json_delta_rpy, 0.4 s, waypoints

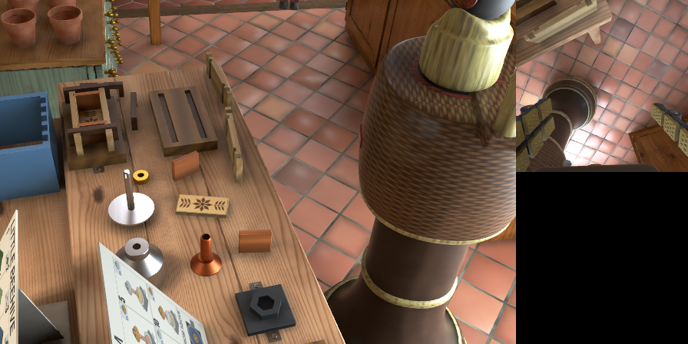R 395 -345 244, 0 0 -100, 0 -100 0, 132. Base. Camera 362 1116 941, 4 -75 -66, -99 -10 5

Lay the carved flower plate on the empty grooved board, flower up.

{"arm": {"position": {"x": 22.9, "y": 94.4, "z": -13.8}, "rotation": {"roll": 0.0, "pitch": -0.1, "yaw": 0.0}, "grip": 0.61}}
